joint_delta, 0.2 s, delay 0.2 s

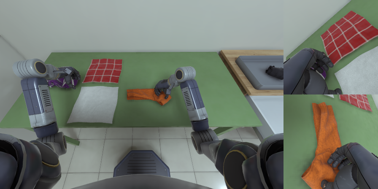R joints 22 29 -33 91 32 -93 -33, 485 -128 829, -12 -15 -98, 60 77 -19, 39, tips 15 20 124, 21 74 125, 4 74 125, -13 74 122, -28 77 109. L joints 54 38 -32 98 32 -93 -8, 508 374 932, 0 0 -100, -100 0 0, 52, tips 15 -14 124, 21 -80 125, 4 -80 125, -13 -81 122, -27 -83 109. Torso joints 562. Base. Head 0 56. Camera 104 1 1411, 56 0 -83, 0 -100 0

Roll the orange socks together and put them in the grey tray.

R501499500500500500499487t500506500i500492500m500492500r500490500l500491500 L500500500500500500500501t500500500i500499499m500500499r500500500l500500500
